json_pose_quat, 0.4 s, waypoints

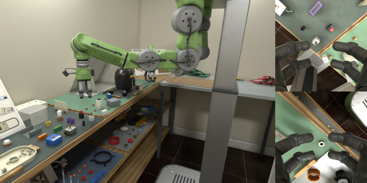R 437 -344 868, 0 0 -100, -70 72 0, 23, tips 18 -20 131, 18 19 131, -18 20 131, -18 -20 131. L 496 389 948, 1 -2 -100, 71 -71 2, 35, tips 18 26 131, 18 -25 131, -18 -26 131, -18 25 130. Base. Camera -92 1079 1248, 39 -87 -29, -91 -41 2
{"right": {"position": [0.437, -0.344, 0.868], "rotation": [0.002, 0.375, -0.927, 0.001], "gripper": 0.023, "thumb": [0.018, -0.020, 0.131], "index": [0.018, 0.019, 0.131], "middle": [-0.018, 0.020, 0.131], "ring": [-0.018, -0.020, 0.131]}, "left": {"position": [0.496, 0.389, 0.948], "rotation": [0.013, 0.924, 0.382, 0.001], "gripper": 0.035, "thumb": [0.018, 0.026, 0.131], "index": [0.018, -0.025, 0.131], "middle": [-0.018, -0.026, 0.131], "ring": [-0.018, 0.025, 0.130]}, "base": [0.000, 0.000, 0.000]}

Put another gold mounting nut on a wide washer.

{"right": {"position": [0.438, -0.342, 0.831], "rotation": [0.002, 0.372, -0.928, 0.001], "index": [0.018, 0.020, 0.130], "ring": [-0.018, -0.020, 0.130]}, "left": {"gripper": 0.036, "middle": [-0.018, -0.026, 0.130], "ring": [-0.018, 0.025, 0.131]}}
